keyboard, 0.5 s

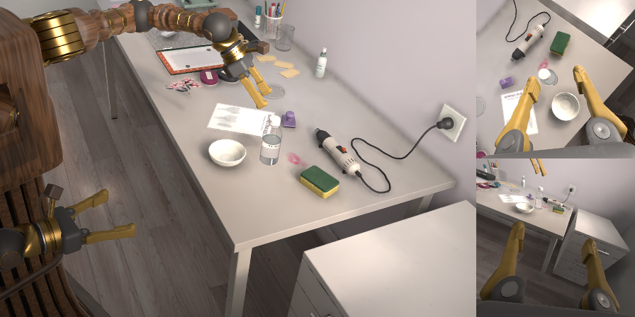R -188 685 666, 78 14 62, 62 0 -78, 100. L 115 628 1064, 61 77 -17, -21 -5 -98, 60. Camera 865, 5 62 78, 100 -8 0

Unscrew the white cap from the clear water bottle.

R> d70 f58 w41 q1 j1 L> d9 f20 w15 i2 q3 j3
